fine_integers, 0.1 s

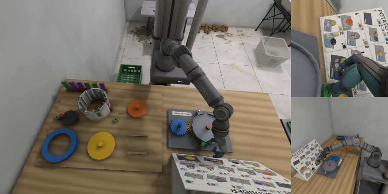R 661 215 906, 16 -31 -94, 88 48 0, 31, tips 13 7 104, 13 64 105, 5 37 62. Base. Camera 830 -87 1621, -53 -4 -85, -8 100 0
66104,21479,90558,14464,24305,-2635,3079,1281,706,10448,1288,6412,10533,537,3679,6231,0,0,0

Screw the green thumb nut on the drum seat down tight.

66678,20106,89540,14454,24284,-2568,1419,1630,1765,10448,1312,6417,10494,538,3670,6231,10,-9,-3
